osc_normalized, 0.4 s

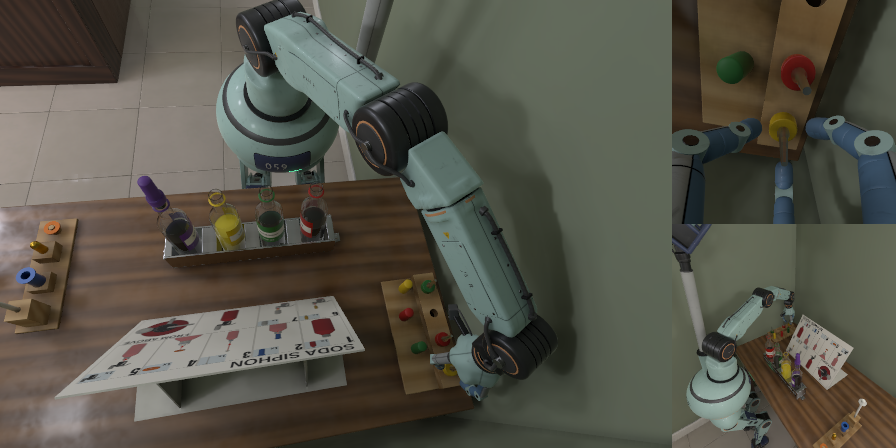R 599 324 69, 6 4 -100, 26 96 6, 46, tips 0 -31 146, 27 16 146, -27 16 147. Base. Camera 613 -6 811, -43 15 -89, 12 99 10

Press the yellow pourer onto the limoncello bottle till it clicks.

[-0.002, -0.002, -0.134, 0.000, 0.000, 0.000, 0.53, 0.000, 0.032, 0.000, -0.028, -0.015, 0.000, 0.028, -0.021, 0.000, 0.000, 0.000, 0.000]
